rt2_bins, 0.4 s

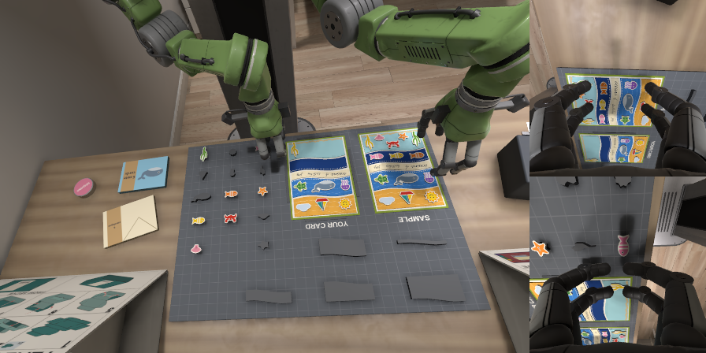R 338 69 838, 1 9 -100, -100 1 -1, 14, tips 18 -16 130, 18 14 129, -18 14 129, -18 -14 130. L 422 402 880, 0 0 -100, 100 0 0, 76, tips 18 46 147, 18 -46 147, -18 -46 147, -18 46 147. Base. Camera 730 114 1415, -47 -11 -88, 3 99 -15

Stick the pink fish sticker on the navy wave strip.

0 122 118 128 128 128 128 220 128 128 128 128 128 128 128 128 128 128 128 128 128 128 128 128 128 128 101 128 128 128 128 128 128 128 128 128 128 128 128 128 128 128
